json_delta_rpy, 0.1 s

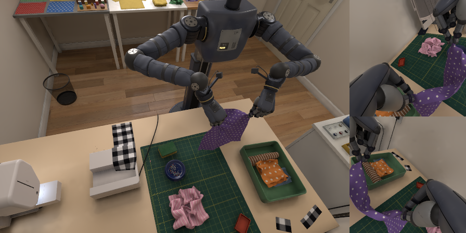R 521 -222 1047, -5 19 -98, 91 41 3, 0, tips 14 40 126, 17 51 125, 6 45 63, -10 43 56, -22 42 51. L 525 -42 1046, -6 -18 -98, -88 47 -4, 0, tips 13 -42 125, 16 -53 126, 6 -45 62, -10 -43 56, -22 -42 51. Base. Camera 874 -573 1677, -54 23 -81, 28 96 8

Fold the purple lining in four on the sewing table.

{"right": {"position": {"x": -0.7, "y": 3.5, "z": 0.0}}, "left": {"position": {"x": -0.7, "y": 4.9, "z": 0.0}}}
